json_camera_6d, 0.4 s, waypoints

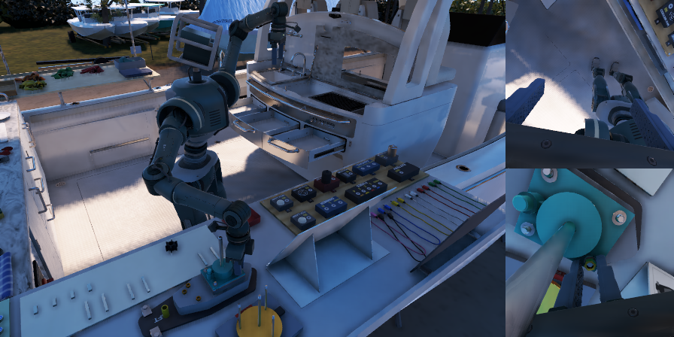R -42 306 1004, 0 86 50, 23 -49 84, 19. L 116 -512 1525, 0 86 51, -31 48 -82, 110. Base. Camera 865, 0 -86 -51
{"right": {"position": [-0.042, 0.306, 1.004], "rotation": [-0.973, -0.113, 0.200, 0.230, -0.490, 0.841], "gripper": 0.019}, "left": {"position": [0.116, -0.512, 1.525], "rotation": [0.951, 0.154, -0.268, -0.309, 0.481, -0.820], "gripper": 0.110}, "base": [0.000, 0.000, 0.000]}

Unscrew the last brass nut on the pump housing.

{"right": {"position": [-0.041, 0.306, 1.005], "rotation": [-0.932, 0.186, -0.310, -0.361, -0.468, 0.806], "gripper": 0.009}, "left": {"position": [0.116, -0.512, 1.524], "rotation": [0.951, 0.154, -0.268, -0.309, 0.481, -0.820], "gripper": 0.110}, "base": [0.000, 0.000, 0.000]}
